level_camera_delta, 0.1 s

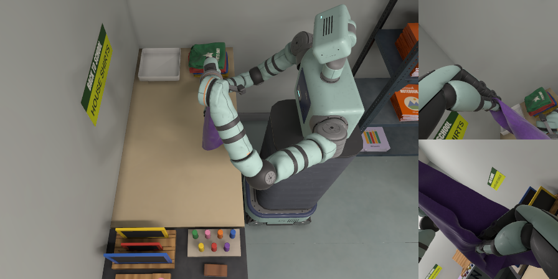R 29 1015 716, 65 -26 -72, -74 0 -67, 0, tips 12 33 106, 19 41 105, 4 40 106. L 4 715 680, 6 87 49, 21 47 -86, 0, tips 13 -36 105, 20 -42 105, 6 -39 106. Base. Camera 2129, -1 86 52, 100 1 0

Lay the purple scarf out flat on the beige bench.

R500500500t503526490i497485493m500491495 L500500500t502476489i495516492m498508495 B500500500
